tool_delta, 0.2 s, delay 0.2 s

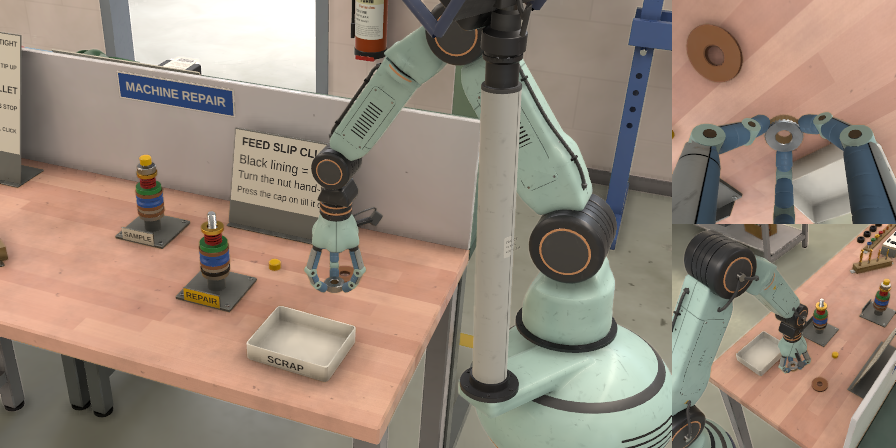R 5 942 1396, -1 100 0, 3 0 -100, 33, tips 0 -24 146, 21 12 146, -22 13 146. Base. Camera 1000, 0 50 86, 100 -1 0

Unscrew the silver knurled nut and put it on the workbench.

R502501540500500508485t500518492i479488489m520486489 B500500500
